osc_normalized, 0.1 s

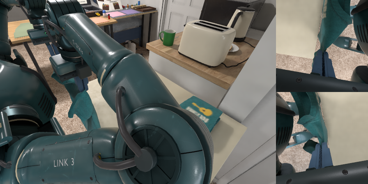R 242 -109 267, 0 17 -99, 100 2 0, 3. L 242 135 258, -1 -17 -98, -100 5 0, 2. Base. Camera 145 -469 553, 50 55 -67, 75 -66 3

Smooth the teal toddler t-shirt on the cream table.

[0.001, -0.001, -0.076, 0.000, 0.000, 0.000, 0.94, 0.001, -0.001, -0.075, 0.000, 0.000, 0.000, 1.00, 0.000, 0.000, 0.000]
